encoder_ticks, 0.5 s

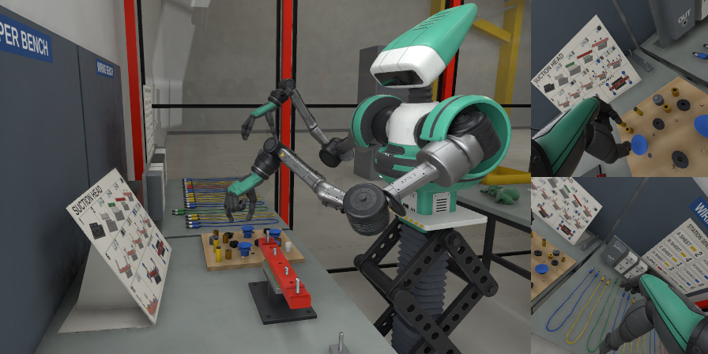R joints 13 58 40 114 67 -108 2, 377 -481 305, 0 -1 -100, 100 0 0, 96, tips 15 -12 123, 21 106 124, 4 106 125, -13 107 122, -28 104 102. L joints 58 3 -59 88 17 -94 59, 519 -84 116, -1 0 -100, -100 0 1, 21, tips 15 -22 124, 15 -72 125, 6 -43 74, -10 -40 66, -21 -39 59. Torso joints 311. Base. Camera 687 1006 463, -21 -96 -20, -98 22 1
2199,2710,2502,3344,2807,821,2068,96,15,-12,123,21,106,124,4,106,125,-13,107,122,-28,104,102,2704,2082,1373,3051,2240,973,2723,21,15,-22,124,15,-72,125,6,-43,74,-10,-40,66,-21,-39,59,311,0,0,2048

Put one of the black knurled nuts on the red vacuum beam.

2198,2709,2502,3345,2806,821,2068,96,15,-12,123,21,106,124,4,106,125,-13,107,122,-28,104,102,2781,1995,1195,2833,2301,1130,2845,24,15,-20,125,15,-74,126,6,-43,74,-10,-40,66,-21,-39,60,311,0,0,2048
